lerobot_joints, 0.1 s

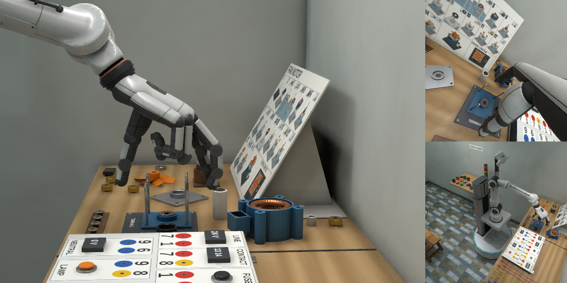R joints -18 -11 119 -29 44 17, 547 139 95, 0 0 -100, 100 0 0, 136, tips 21 -15 175, 33 148 177, 9 149 178, -14 57 94, -31 56 85. Torso joints 302. Base. Camera 672 -1046 390, -4 98 -19, 100 4 0
{"j1.pos": -18.1, "j2.pos": -11.1, "j3.pos": 119.2, "j4.pos": -28.7, "j5.pos": 43.8, "j6.pos": 17.1, "grip.pos": 100, "thumb_x.pos": 21.5, "thumb_y.pos": -15.2, "thumb_z.pos": 175.2, "index_x.pos": 33.4, "index_y.pos": 148.4, "index_z.pos": 177.1, "middle_x.pos": 8.8, "middle_y.pos": 148.8, "middle_z.pos": 177.7, "ring_x.pos": -14.0, "ring_y.pos": 57.4, "ring_z.pos": 94.1, "little_x.pos": -30.6, "little_y.pos": 55.8, "little_z.pos": 84.7, "t1.pos": 302.4, "forward.pos": 0.0, "left.pos": 0.0, "turn_left.pos": 0.0}

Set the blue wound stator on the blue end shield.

{"j1.pos": -19.2, "j2.pos": -8.5, "j3.pos": 114.8, "j4.pos": -35.1, "j5.pos": 48.6, "j6.pos": 25.1, "grip.pos": 89, "thumb_x.pos": 21.5, "thumb_y.pos": 0.0, "thumb_z.pos": 176.3, "index_x.pos": 33.3, "index_y.pos": 138.8, "index_z.pos": 177.8, "middle_x.pos": 8.8, "middle_y.pos": 138.1, "middle_z.pos": 177.7, "ring_x.pos": -14.3, "ring_y.pos": 57.4, "ring_z.pos": 94.4, "little_x.pos": -30.3, "little_y.pos": 55.6, "little_z.pos": 84.7, "t1.pos": 302.4, "forward.pos": 0.0, "left.pos": -0.2, "turn_left.pos": 0.0}
